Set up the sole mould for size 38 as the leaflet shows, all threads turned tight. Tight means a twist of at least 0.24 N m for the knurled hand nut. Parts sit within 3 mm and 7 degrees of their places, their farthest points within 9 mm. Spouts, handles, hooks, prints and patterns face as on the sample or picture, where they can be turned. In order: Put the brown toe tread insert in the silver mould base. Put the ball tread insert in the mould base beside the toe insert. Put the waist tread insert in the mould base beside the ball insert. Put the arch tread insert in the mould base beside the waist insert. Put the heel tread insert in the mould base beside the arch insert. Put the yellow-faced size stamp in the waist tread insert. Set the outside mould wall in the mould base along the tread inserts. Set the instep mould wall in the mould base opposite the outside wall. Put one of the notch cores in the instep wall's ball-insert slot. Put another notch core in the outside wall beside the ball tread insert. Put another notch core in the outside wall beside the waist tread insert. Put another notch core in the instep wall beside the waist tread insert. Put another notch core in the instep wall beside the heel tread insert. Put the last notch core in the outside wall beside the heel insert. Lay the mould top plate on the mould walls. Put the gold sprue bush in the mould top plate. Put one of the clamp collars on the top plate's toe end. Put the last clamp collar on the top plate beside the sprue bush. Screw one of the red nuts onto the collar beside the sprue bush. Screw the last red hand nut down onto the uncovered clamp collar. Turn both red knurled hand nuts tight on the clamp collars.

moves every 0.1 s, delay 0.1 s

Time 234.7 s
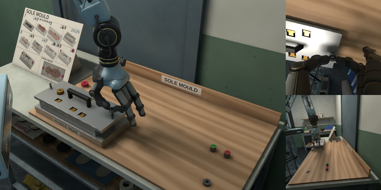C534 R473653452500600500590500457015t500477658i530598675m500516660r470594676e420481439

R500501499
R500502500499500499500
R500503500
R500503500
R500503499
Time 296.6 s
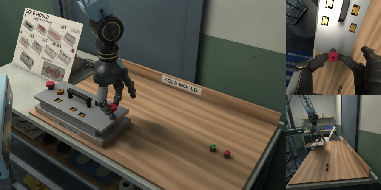C534 R473649453500600500544500590027t500474675i530595677m500523677r470595676e427477426

R500502499501500500500
R500503500
R500504499
R500504500
R499504500
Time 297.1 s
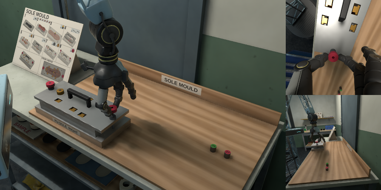C534 R473651452501600502544498590027t500474675i530595677m500523677r470595676e429477425

R500504500
R500505500
R500506500
R500505500
R500503500
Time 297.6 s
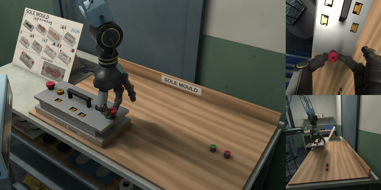C534 R473653453501600502544498590027t500474675i530595677m500523677r470595676e431479427

hold
hold
R501501500500512500500
R501501500500525500500
R501501500500540500500
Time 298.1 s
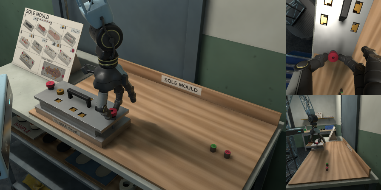C534 R473654452501600502549498587026t500474675i530595677m500523677r470595676e431479427

R501500500500551500500
R501500500500556500500e479505524
R501501500500557500500
R501500500499557500500
R501500500499557500500
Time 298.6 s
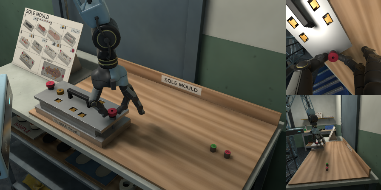C534 R473654452501600501598499520026t500473675i530595677m500523677r470595676e423481436

R501500500500556500500
R501500499500555500500
R501500499500555500500e478512524
R501500500500554500500
R500500500500553499500
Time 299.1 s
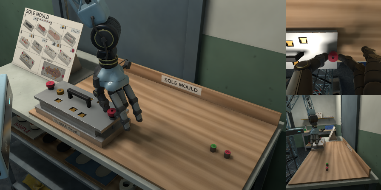C534 R473654452501600500571500429026t500473675i530595677m500523677r470595676e412485448

R501500499500552500500
R500500500500551500500
R500500500500551500500e480516523
R500499500500550500500
R500499500500549500500
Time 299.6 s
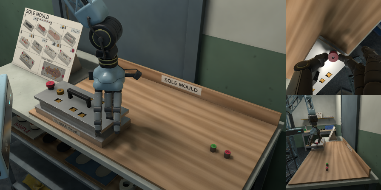C534 R473654452500600500486500401026t500473675i530595677m500523677r470595676e403492458

R500499500500549500500e482517519
R500499500500548500500
R500500500500548499500
R500499500500547499500e484517516
R500499500500546500500
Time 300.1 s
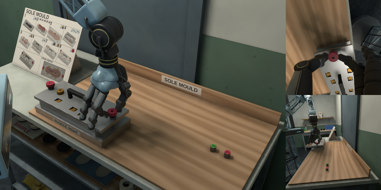C534 R473654452500600500415500447026t500474675i530595677m500523677r470595676e394501468

R500500500500541500500
R500499500500525500500
R500499500
hold
hold
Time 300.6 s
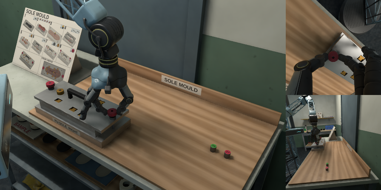C534 R473654453500600500400500499026t500473675i530595677m500523677r470595676e389506473

R500500500500501500500t500516494m500476491
R500500500500502500500t500505499m500493498e497503502
Rt500499500m500500501
R500499500500498499500m500501500
R500500500500492500500t500499500
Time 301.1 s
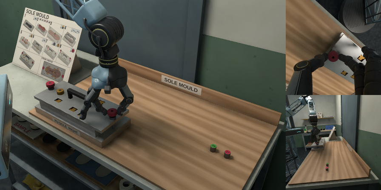C534 R473654453500600500400500501030t500472676i530595677m500525678r470595676e389507474

R500500500500486500500m500500499
R500500499500473500500t500497499m500502499
R500500499500461500500t500496500m500504500e511486488
R500500499500455500500m500503500
R500500500500454500500i500507497r500507497e514484485
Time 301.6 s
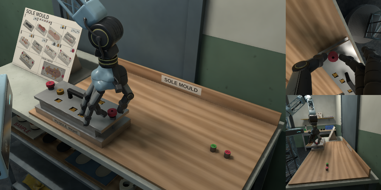C534 R473654452500600500406500465035t500469675i530595677m500527677r470595676e392503470

R500500499500454500500i500517491m500502500r500517491
R501500499500453500500i500521487r500521487e516485483
R501500499500452500500i500518488r500518488
R500500500500451500500i500513490r500513490e517486482
R500500500500451500500i500508493r500508493
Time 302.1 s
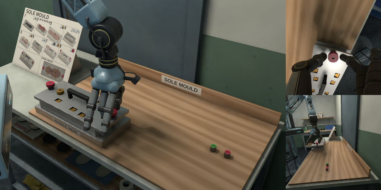C534 R473654452501600500472500404039t500468675i530618663m500530677r470618663e400495462

R501500500500451501500i500505496m500501501r500505496
R501500499500450501500i500503497r500503497e519487480
R501500500501450500500i500505496
R500500500501449500500
R500499500500448500500i500502498r500504496
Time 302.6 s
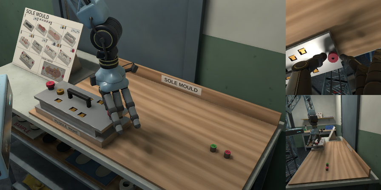C534 R473654452501600500550500413041t500468675i530622659m500531678r470622660e410488451

R500500500500447500500e517491482
R500500500500446500500
R500500500500445500500
R500500500500443501500
R500500500500443501500
